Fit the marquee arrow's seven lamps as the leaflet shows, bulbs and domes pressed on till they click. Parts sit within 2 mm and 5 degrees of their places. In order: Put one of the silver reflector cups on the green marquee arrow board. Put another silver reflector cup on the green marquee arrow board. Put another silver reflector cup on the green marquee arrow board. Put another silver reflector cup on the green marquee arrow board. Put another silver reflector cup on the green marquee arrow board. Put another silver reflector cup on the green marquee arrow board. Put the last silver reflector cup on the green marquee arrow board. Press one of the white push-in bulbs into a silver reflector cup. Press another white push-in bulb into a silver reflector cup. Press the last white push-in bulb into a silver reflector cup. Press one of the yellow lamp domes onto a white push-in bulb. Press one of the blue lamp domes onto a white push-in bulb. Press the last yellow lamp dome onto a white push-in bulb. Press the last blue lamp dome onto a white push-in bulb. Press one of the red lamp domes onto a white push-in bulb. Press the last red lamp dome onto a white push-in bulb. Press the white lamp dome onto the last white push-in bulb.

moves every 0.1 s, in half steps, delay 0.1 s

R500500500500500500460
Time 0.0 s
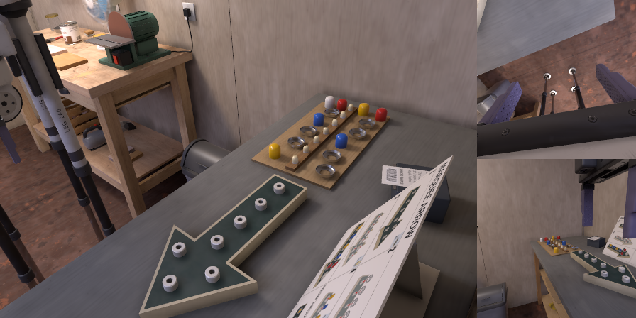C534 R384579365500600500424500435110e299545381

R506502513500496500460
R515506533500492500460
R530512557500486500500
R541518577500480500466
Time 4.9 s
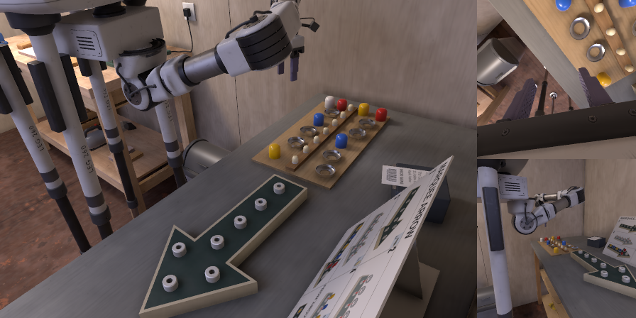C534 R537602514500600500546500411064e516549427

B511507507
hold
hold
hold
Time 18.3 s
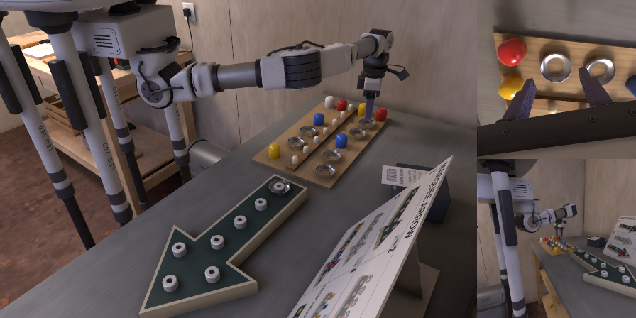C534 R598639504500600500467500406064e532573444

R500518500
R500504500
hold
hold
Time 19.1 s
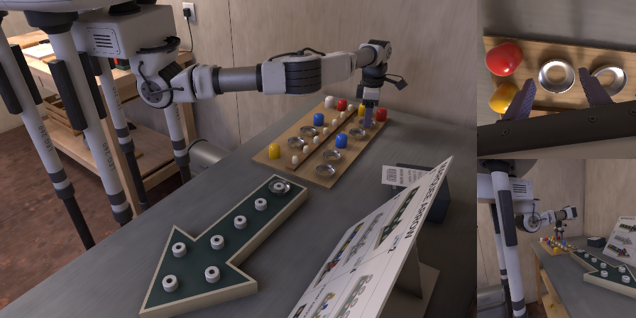C534 R598645504500600500467500406064e532576444

R500510500
hold
hold
hold
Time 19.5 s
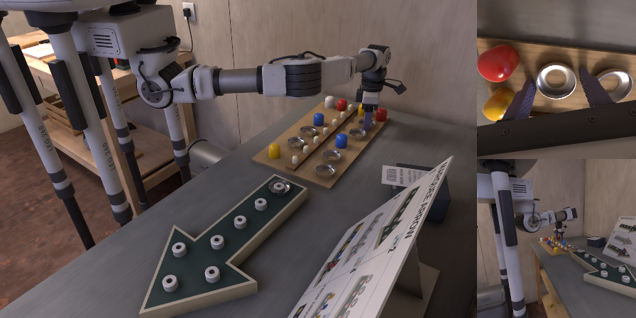C534 R598647504500600500467500406064e532577444

R500500500500500500460
R500500500500500500460
R500500500500500502460
hold
R502500500500500500460
R500500500500500500490
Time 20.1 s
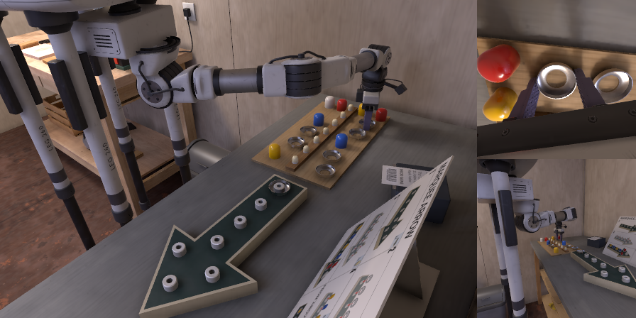C534 R598647504500600500467500406052e532577444

R500490500500500500490
R500472500500500500490
R500454498
R497442495
R486444486
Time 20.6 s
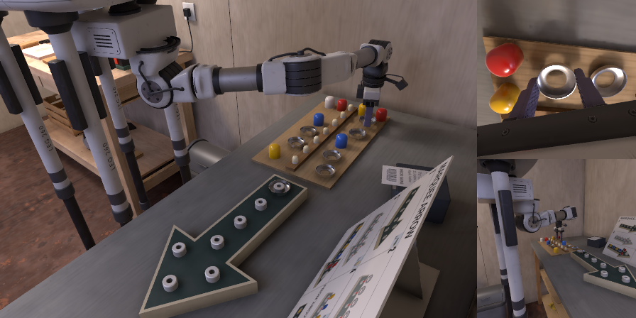C534 R598641504500600500467500406052e531573444

R472454470
R453468449
R437478430
R427488419e452470398
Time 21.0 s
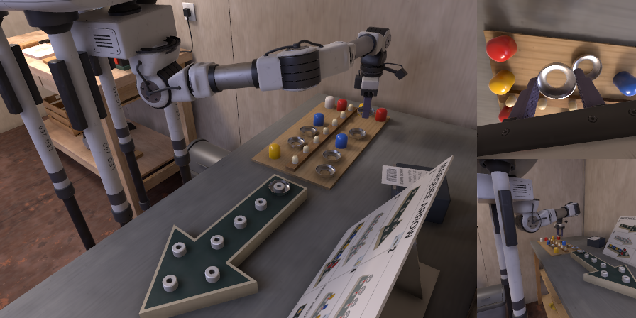C534 R589632495501600500467500406052e526567430

R424494414
R422498414
R423500416
R423502416
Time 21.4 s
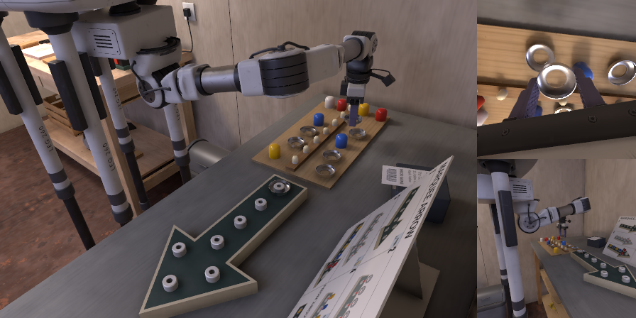C534 R575631480501600500467500406052e514562411

R424502414
R422500414
R422500414
R424500414
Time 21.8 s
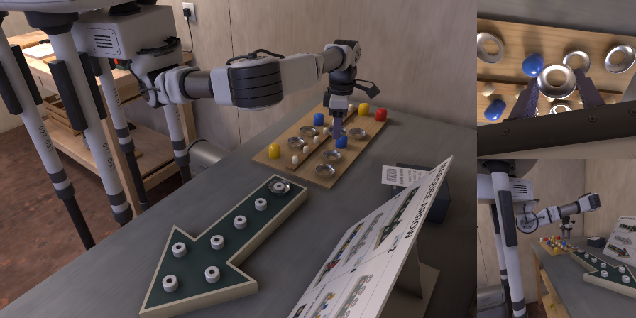C534 R557631461500600500467500406052e498560395

R424502414
R424500414
R424500414
R424500414
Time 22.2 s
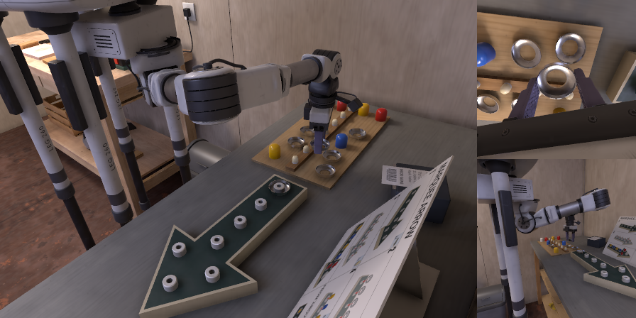C534 R543631446500600500467500406052e476559383

R423502416
R423502416500500502500
R423500416
R423500416
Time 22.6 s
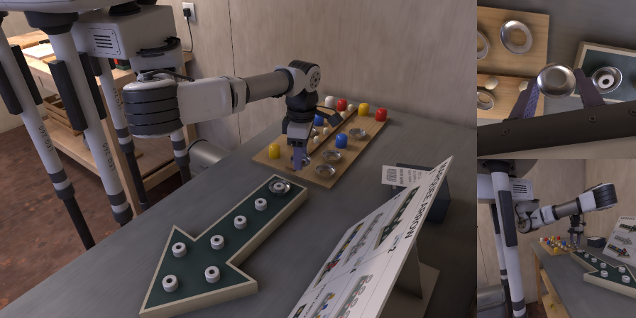C534 R527631430500600500467500406052e452560377

R425500416
R427504419
R432506423
R443508435e411504513
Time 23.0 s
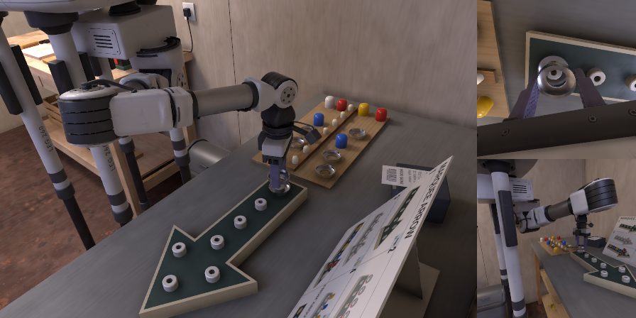C534 R512632413500600500467500406052e427562378

R457510451e435502513
R472508470e460498510
R488504486e483498506
R497500495e496500501
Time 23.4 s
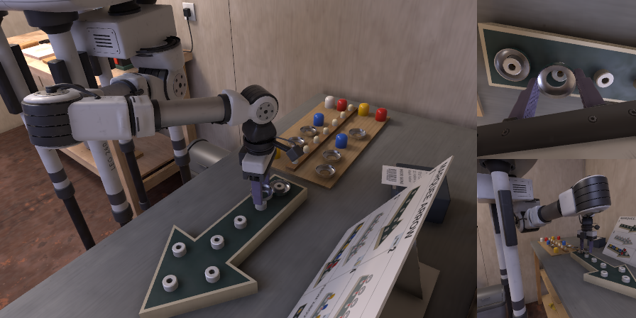C534 R503633405499600500467500406052e418562380

hold
hold
R500512500
R500524500
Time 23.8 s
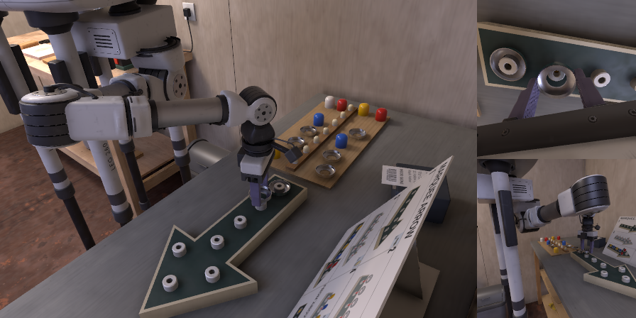C534 R503634404499600500467500406052e418562380

R500526500
R500520500
R500516500
R500516500
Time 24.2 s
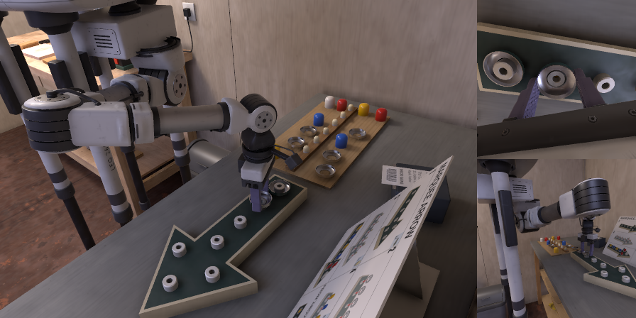C534 R503638404499600500467500406052e418564379

R502516500
R502512500
R500506500
hold
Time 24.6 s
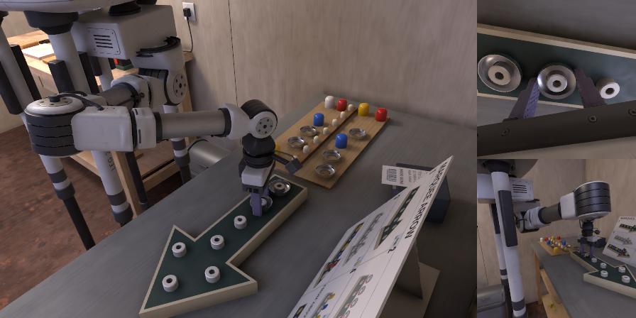C534 R504641404499600500467500406052e419566379

hold
R500502500502500502512
hold
hold
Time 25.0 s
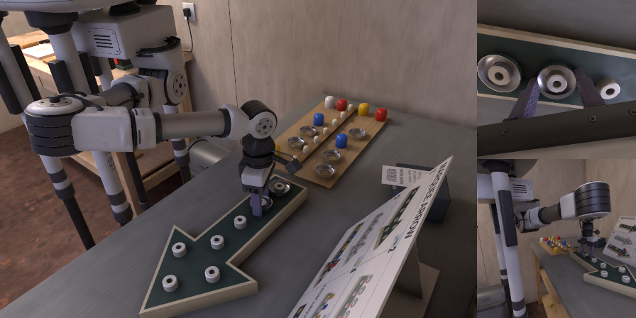C534 R504641404499600501467500406052e419566379

hold
hold
hold
R500488500
R502470502
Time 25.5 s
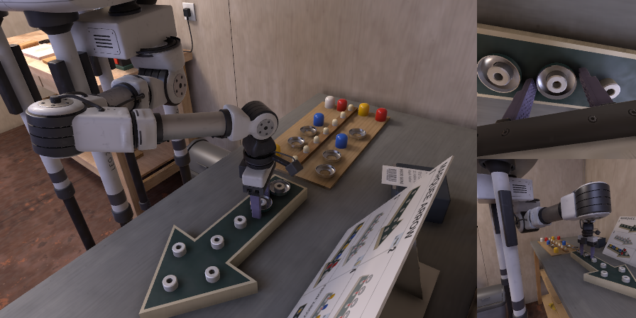C534 R504641404499600501467500406064e419565379

R509456509
R521454523500502500500
R538462542
R558472561500504500500
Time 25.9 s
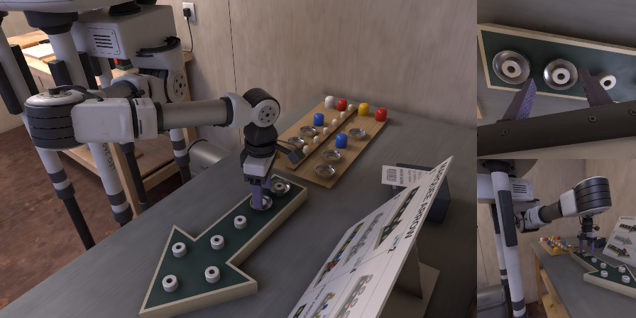C534 R506633407499600501466500406064e424561378

R570480575500504500500
R575490580500506500500
R575496582
R577500582500504498500
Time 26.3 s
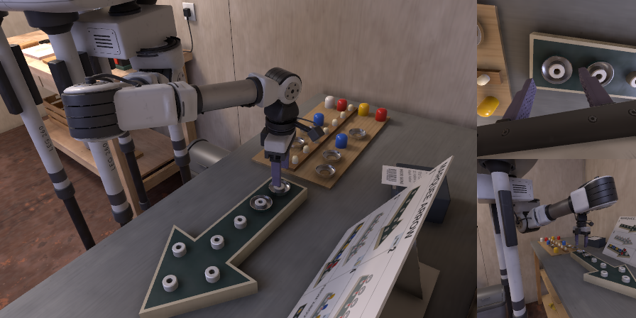C534 R521629422498600501463500407064e448558377

R577500584500504498500
R577500584500506498500
R577500582500506500500
R577500582500504500500
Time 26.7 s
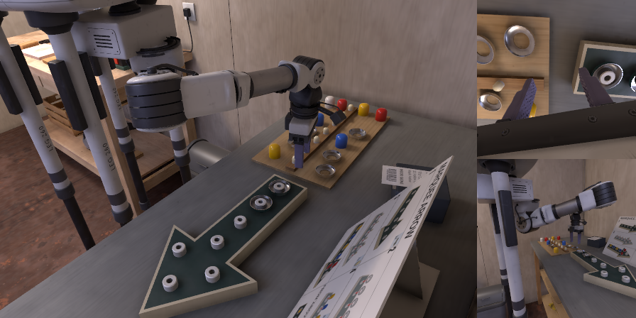C534 R539629441499600500460500408064e472557382

R577500582500504498500
R577500582500504498500
R575500582500506498500
R577500582
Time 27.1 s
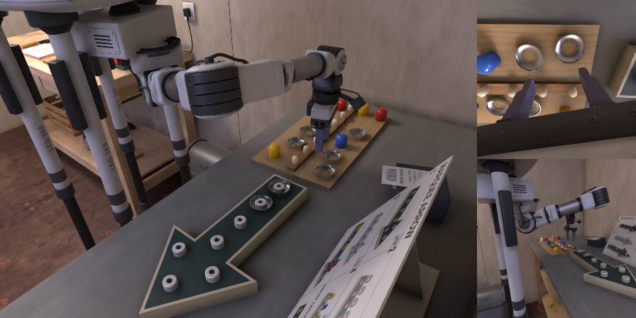C534 R553629455499600500457500410064e494558393

R577498584500504498500
R577498584500504498500
R577502582500506498500
R577506582
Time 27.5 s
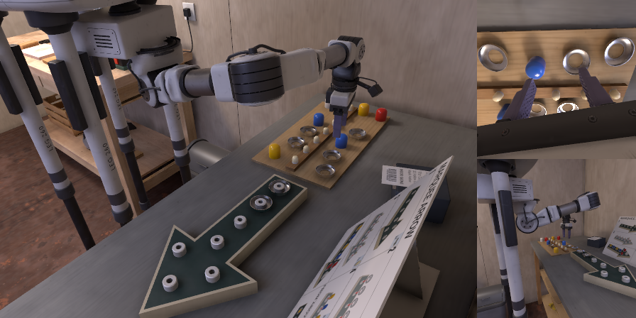C534 R571629473499600500454500411064e511560407

R572512575500504498500
R563520566500504498500
R549530550
R532540531
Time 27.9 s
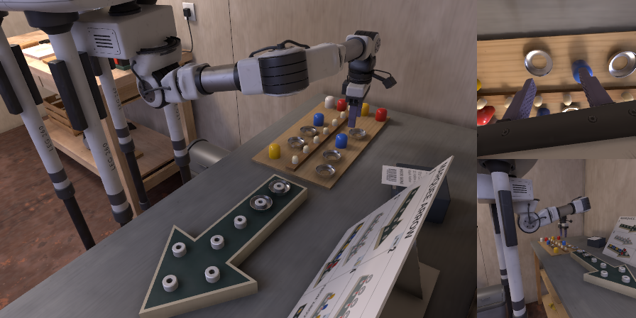C534 R584633487500600500451500413064e522564422

R514548514
R505548505
R502538500500502500500
hold
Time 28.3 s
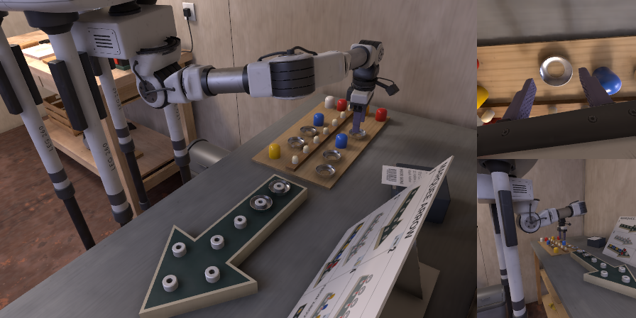C534 R586641489500600500451500413064e524569425

hold
hold
hold
R500512500
R500522500
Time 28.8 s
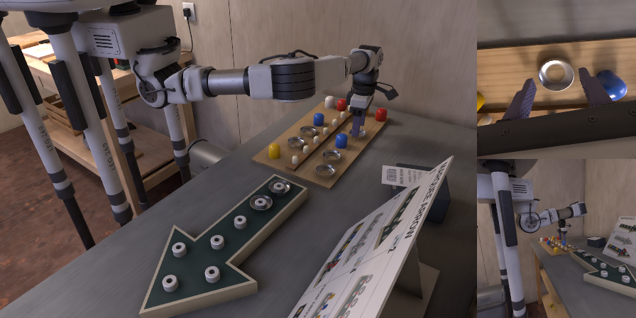C534 R586643489500600500451500413064e524570425

R500526500
R500520500
R500512500
hold
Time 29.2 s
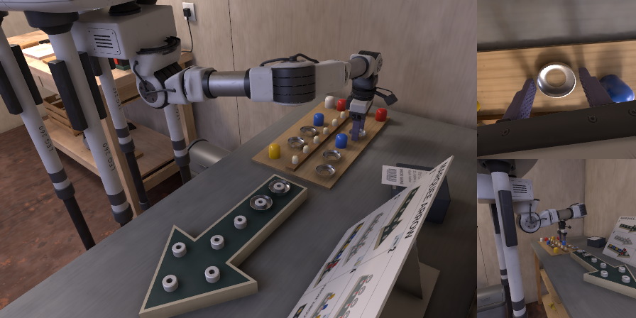C534 R586647489500600500451500413064e525572425

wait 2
R500500500500500500460
R500500500500500500460
R500500500500500500460
hold
